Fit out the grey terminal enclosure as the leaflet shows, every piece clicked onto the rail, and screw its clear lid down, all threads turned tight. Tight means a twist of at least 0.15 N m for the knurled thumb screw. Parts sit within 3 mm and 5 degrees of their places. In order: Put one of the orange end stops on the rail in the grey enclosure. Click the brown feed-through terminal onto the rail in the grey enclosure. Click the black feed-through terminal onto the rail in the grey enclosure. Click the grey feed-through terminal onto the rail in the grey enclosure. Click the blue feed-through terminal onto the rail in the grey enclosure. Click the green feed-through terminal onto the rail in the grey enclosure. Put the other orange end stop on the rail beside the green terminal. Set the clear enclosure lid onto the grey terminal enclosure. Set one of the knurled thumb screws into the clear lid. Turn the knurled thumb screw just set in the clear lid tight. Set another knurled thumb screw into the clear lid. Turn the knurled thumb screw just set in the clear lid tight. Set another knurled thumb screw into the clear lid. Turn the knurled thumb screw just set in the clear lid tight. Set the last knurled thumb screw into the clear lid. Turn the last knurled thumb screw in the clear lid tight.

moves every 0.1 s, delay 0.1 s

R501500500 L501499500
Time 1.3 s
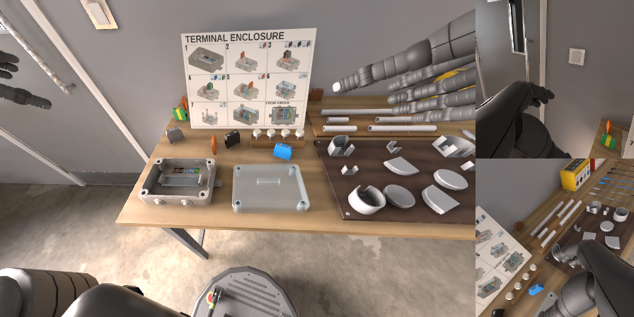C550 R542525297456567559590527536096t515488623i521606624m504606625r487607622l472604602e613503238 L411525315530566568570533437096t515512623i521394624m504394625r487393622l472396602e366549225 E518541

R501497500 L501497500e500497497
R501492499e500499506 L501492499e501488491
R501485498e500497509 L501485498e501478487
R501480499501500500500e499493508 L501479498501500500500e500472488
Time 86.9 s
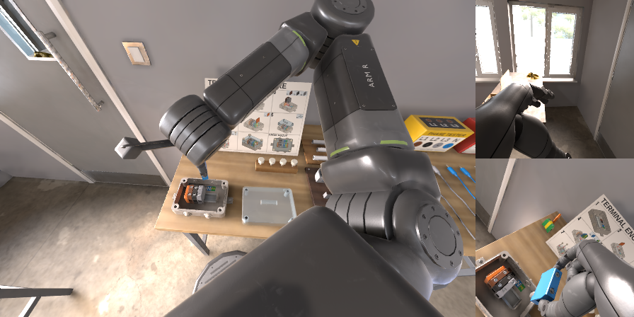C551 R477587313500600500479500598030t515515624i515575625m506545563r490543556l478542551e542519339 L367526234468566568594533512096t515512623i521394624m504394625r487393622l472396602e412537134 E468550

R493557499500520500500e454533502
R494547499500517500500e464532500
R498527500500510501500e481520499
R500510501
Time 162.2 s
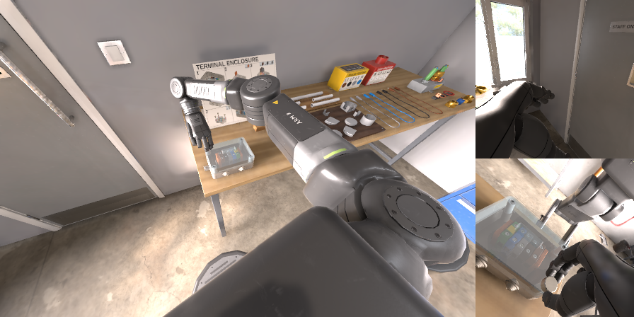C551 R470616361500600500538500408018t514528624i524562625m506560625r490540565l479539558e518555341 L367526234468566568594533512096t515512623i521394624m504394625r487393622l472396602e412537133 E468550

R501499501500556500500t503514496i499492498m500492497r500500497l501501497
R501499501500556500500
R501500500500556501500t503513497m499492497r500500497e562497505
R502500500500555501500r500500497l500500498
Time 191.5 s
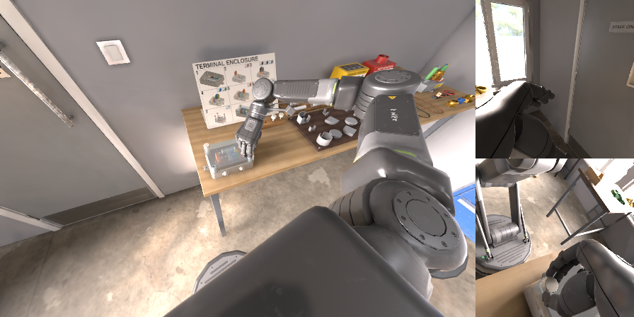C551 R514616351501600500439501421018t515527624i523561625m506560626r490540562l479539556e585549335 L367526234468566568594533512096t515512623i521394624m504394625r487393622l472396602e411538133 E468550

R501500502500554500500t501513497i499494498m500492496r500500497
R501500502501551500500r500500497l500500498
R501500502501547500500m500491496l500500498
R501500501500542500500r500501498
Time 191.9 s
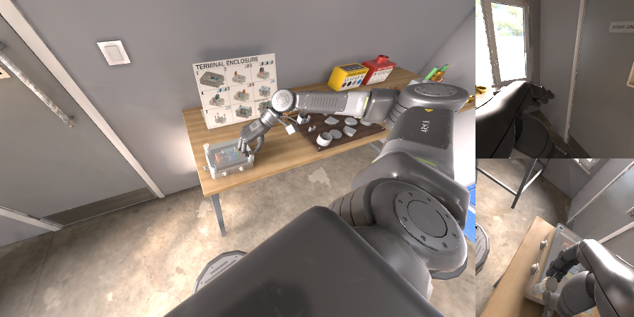C551 R514616351501600500401501483018t514528624i523561625m507561626r490540559l479540553e601550324 L367526234468566568594533512096t515512623i521394624m504394625r487393622l472396602e411537133 E468550

R501500501500538500500
R501500501501534500500m499490496r499501499l500501499
R501500501501533499500
R501501501500533499500r499501499
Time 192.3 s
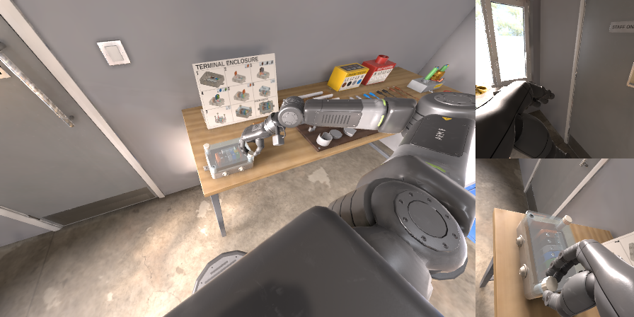C551 R514616351500600500406500535018t514528624i523561625m507561626r490541557l479540552e607551317 L367526234468566568594533512096t515512623i521394624m504394625r487393622l472396602e411537133 E468550

R501501501500534499500
R501500501500536499500r500501499l500501499e493497509
R501500501500539499500
R501500500501543499500e478494523
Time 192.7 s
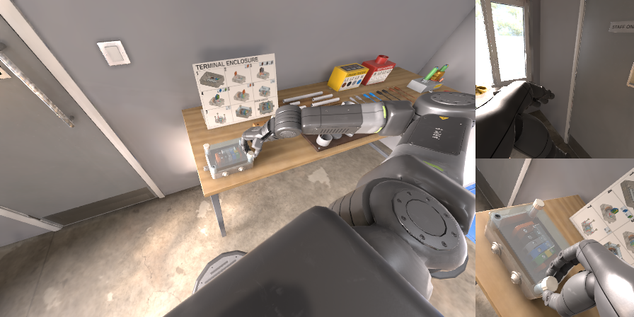C551 R514616351500600499434500575018t514528624i523562625m506561626r490542556l478541551e607552318 L367526234468566568594533512096t515512623i521394624m504394625r487393622l472396602e411538133 E468550

R501501500501547498500
R501500500500551498500e457494537
R501500500500553499500
R501500500501541498500
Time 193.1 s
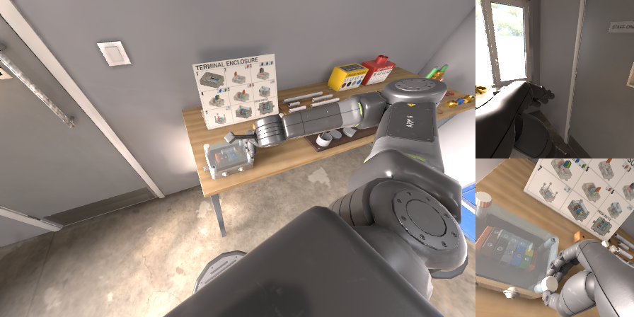C551 R514616351499600499496501600018t515529624i523562625m506561626r490542556l478542551e595549329 L367526234468566568594533512096t515512623i521394624m504394625r487393622l472396602e412537133 E468550

R501500500501521498500e476495515
hold
hold
hold
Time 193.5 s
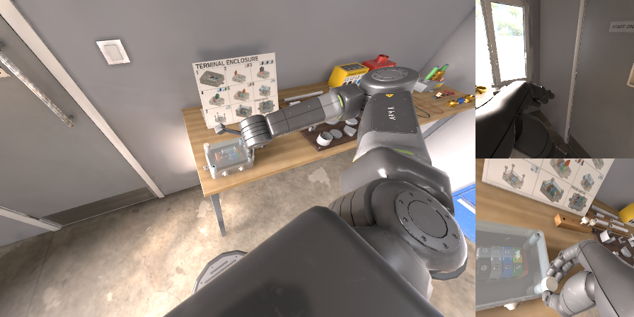C551 R514616351499600501524500597018t515528624i523562625m506561626r490542556l478542551e584547336 L367526234468566568594533512096t515512623i521394624m504394625r487393622l472396602e411537133 E468550

R501500500499498499500t501508498i500496499m499493497r500501500
R500500500499496499500t500502499i500499499m500498499r500501500
R500500500500489499500t500499500i500501500m500501500r500499500
R500500500500480500500t500499500i500501500m500502500r500499500
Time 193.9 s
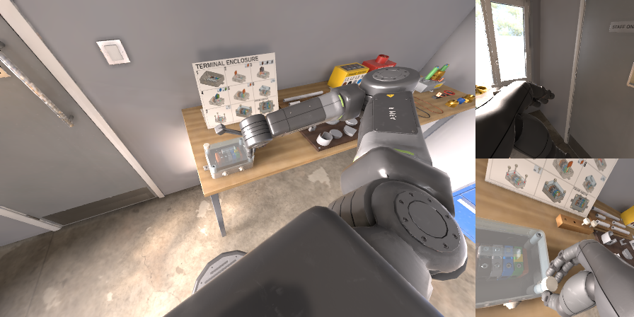C551 R514616351500600500520500598019t515528624i524562625m506561626r490543556l478542551e585547335 L367526234468566568594533512096t515512623i521394624m504394625r487393622l472396602e411537133 E468550

R500500500500466500500t499498500i500502500m500502500
R500500501500454500500t499497500i500502500m500502500
R500500501500449500500t500496500i499504500m500504500
R500499501500451500500t500499500m500504500
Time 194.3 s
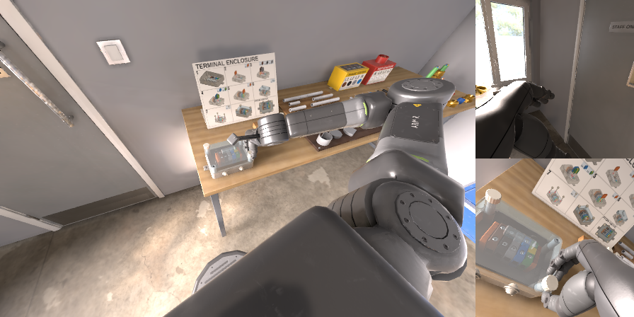C551 R514616351501600500469500595025t515525624i524565625m506564626r490542556l478542551e597549327 L367525234468566568594533512096t515512623i521394624m504394625r487393622l472396602e411537134 E468550

R499499501500455501500m500502500
R498499502500459501500
R499500503499462501500i501500500m500502499r500500503l500499504
R499499502500462500500i501501500r500499504l500499503
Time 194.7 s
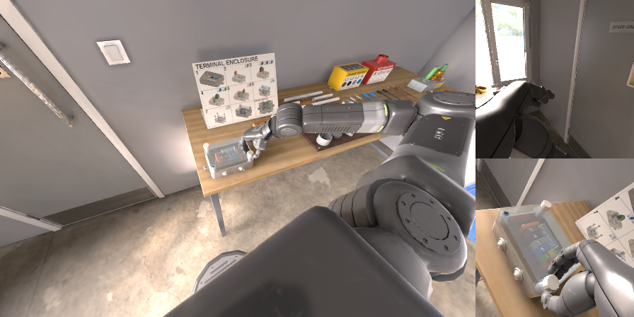C551 R514616351501600500419501558028t515524624i523568625m506567626r490542556l478542551e607551318 L367525234468566568594533512096t515512623i521394624m504394625r487393622l472396602e411537134 E468550

R499499502500463500500r500499508l501498506e498496504
R499500501500463501500l500499503
R499500501500461501500l500500503
R499500500500457500500r500500502l500500502
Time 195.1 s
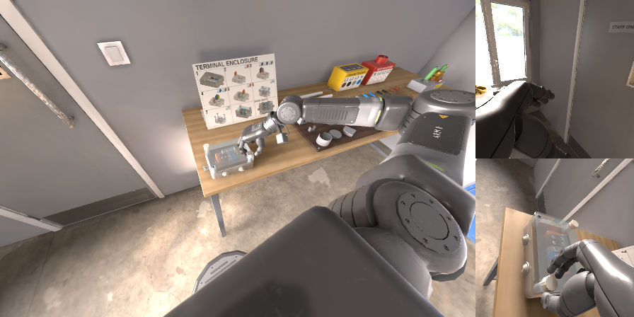C551 R514616351500600500401500510029t515525624i524569625m506569625r490541564l478540557e606551319 L367526234468566568594533512096t515512623i521394624m504394625r487393622l472396602e411537134 E468550

R499499500500454500500r500500502
R499500499499450500500
R499500499499447500500l501500501
R498499500500446500500e459497529
